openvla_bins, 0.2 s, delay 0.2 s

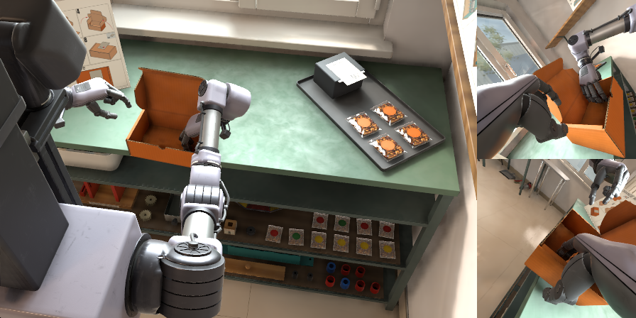R -109 -27 1408, 4 65 76, -98 -11 15, 56, tips 15 12 124, 24 81 125, 5 83 125, -14 82 122, -36 83 110. L -332 -140 1354, 54 36 76, -74 64 22, 23, tips 15 -20 124, 23 -73 126, 5 -43 74, -11 -40 66, -27 -37 59. Base. Camera 1866, -2 -65 -76

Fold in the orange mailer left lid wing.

128 128 128 128 128 128 158 128 128 128 128 128 128 128 127 128 128 128 128 128 128 128 144 145 124 118 121 153 118 128 130 128 128 126 128 128 128 128 128 128 128 128 128 128 128 128 128
